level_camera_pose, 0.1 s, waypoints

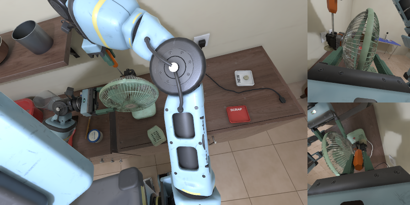R -229 379 349, 1 100 0, 2 0 100, 25. L -277 505 246, 99 7 13, 13 0 -99, 93. Base. Camera 786, -16 91 39, 98 18 0
R443595337501600500502500600025 L431626312599507513513500401093 B500500500

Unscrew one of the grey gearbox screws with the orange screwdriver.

R443596337501600500501500600000 L431626312599507513513500401092
